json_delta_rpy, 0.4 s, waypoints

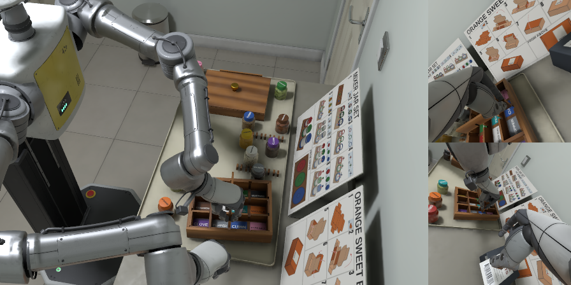R 614 -443 194, -1 0 -100, 57 82 -1, 32, tips 13 17 134, 16 84 135, 7 47 80, -11 44 72. L 643 -238 100, 9 4 -100, -99 -12 -9, 0, tips 17 -41 134, 18 -57 135, 7 -49 68, -11 -47 60. Base. Camera 694 -827 1099, -11 64 -76, 99 16 0

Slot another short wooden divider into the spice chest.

{"right": {"position": {"x": -0.1, "y": -0.3, "z": -0.1}, "grip": 0.30, "thumb": {"thumb_x": 0.2, "thumb_y": 0.1, "thumb_z": 0.0}, "index": {"index_x": 0.0, "index_y": 0.1, "index_z": 0.0}, "middle": {"middle_x": 0.0, "middle_y": 0.1, "middle_z": -0.5}, "ring": {"ring_x": 0.0, "ring_y": 0.2, "ring_z": 0.1}}, "left": {"position": {"x": 0.2, "y": 0.2, "z": -6.4}, "rotation": {"roll": 0.2, "pitch": -0.6, "yaw": 0.6}, "thumb": {"thumb_x": 4.0, "thumb_y": -27.0, "thumb_z": -12.0}, "index": {"index_x": 4.8, "index_y": 25.7, "index_z": -13.4}, "middle": {"middle_x": 0.0, "middle_y": 0.5, "middle_z": 0.3}, "ring": {"ring_x": 0.0, "ring_y": 0.7, "ring_z": 0.3}}, "base": {"forward": 0.1, "left": 0.0, "turn_left": 0.0}}
